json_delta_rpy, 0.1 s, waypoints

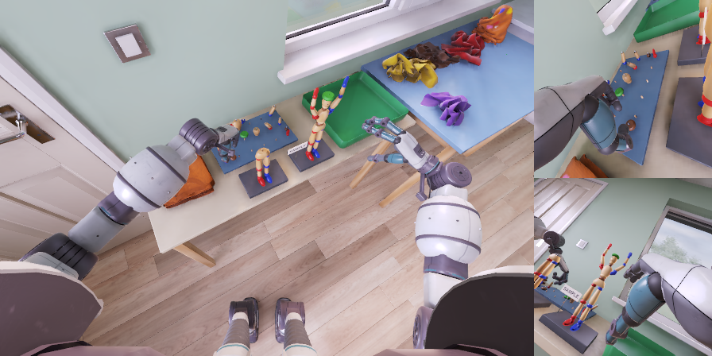R 592 -353 898, 56 66 -50, 33 38 87, 119, tips 21 -14 152, 30 130 154, 6 130 154. L 636 147 778, 0 0 -100, -95 31 0, 19, tips 24 -31 133, 26 -86 135, 8 -54 93. Base. Camera 122 0 1507, 47 0 -88, 1 -100 0

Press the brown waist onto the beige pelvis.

{"right": {"position": {"x": -0.3, "y": -0.1, "z": -0.1}, "rotation": {"roll": -0.1, "pitch": 0.1, "yaw": -0.2}, "thumb": {"thumb_x": 0.0, "thumb_y": 0.1, "thumb_z": 0.0}, "index": {"index_x": 0.1, "index_y": -0.1, "index_z": 0.0}, "middle": {"middle_x": -0.1, "middle_y": -0.1, "middle_z": 0.0}}, "left": {"position": {"x": 0.5, "y": 0.1, "z": -30.8}, "thumb": {"thumb_x": 0.1, "thumb_y": -0.1, "thumb_z": -0.5}, "index": {"index_x": 0.0, "index_y": -0.2, "index_z": 0.0}, "middle": {"middle_x": 0.0, "middle_y": -0.1, "middle_z": -0.5}}, "base": {"forward": -0.3, "left": 0.1, "turn_left": 0.0}}
